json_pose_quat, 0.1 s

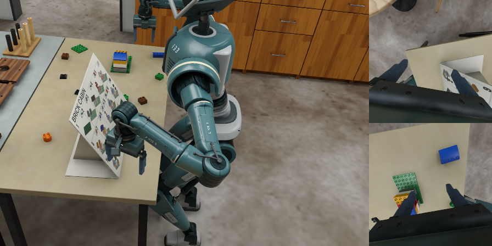R 287 -452 891, 1 0 -100, -100 -10 -1, 76. L 249 419 899, -1 0 -100, 92 -40 -1, 110. Base. Camera 117 1258 1802, -4 -76 -64, -99 -3 10
{"right": {"position": [0.287, -0.452, 0.891], "rotation": [0.004, -0.740, 0.672, -0.005], "gripper": 0.076}, "left": {"position": [0.249, 0.419, 0.899], "rotation": [0.003, -0.836, -0.548, 0.002], "gripper": 0.110}, "base": [0.000, 0.000, 0.000]}

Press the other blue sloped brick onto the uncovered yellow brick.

{"right": {"position": [0.246, -0.497, 0.877], "rotation": [0.000, -0.749, 0.663, -0.004], "gripper": 0.080}, "left": {"position": [0.249, 0.419, 0.898]}}
